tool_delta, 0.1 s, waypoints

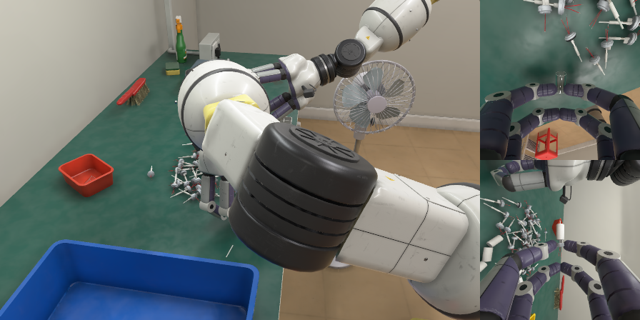R -4 466 967, -92 34 -20, -34 -94 -1, 12, tips 30 -18 234, 29 20 233, -29 10 234, -29 -9 234. L 16 634 710, 24 96 -12, 64 -6 77, 12, tips 30 19 211, 29 -18 211, -29 -10 209, -29 9 210. Camera 663, 0 56 83, 100 0 0

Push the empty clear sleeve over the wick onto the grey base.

R500500500500500500488t500525488i497463481m500466481r500534480 L495508432506500519488t500488494i500518490m500516490r500484490
